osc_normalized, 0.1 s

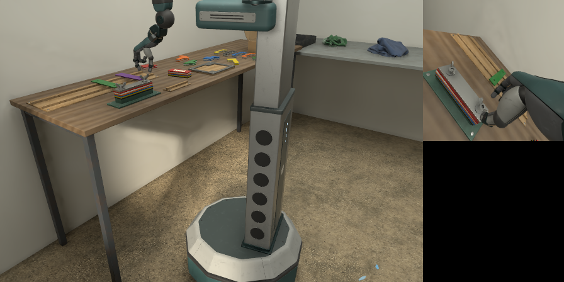R 476 -3 973, 0 0 -100, 100 -4 0, 25, tips 15 19 124, 15 73 125, 6 44 74. Base. Camera -331 1193 1325, 34 -83 -45, -93 -38 -1

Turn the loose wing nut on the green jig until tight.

[0.000, 0.000, 0.000, 0.000, 0.000, 0.000, 0.44, 0.000, 0.000, 0.000, 0.000, 0.000, 0.000, 0.000, 0.000, 0.000, 0.000, 0.000, 0.000]
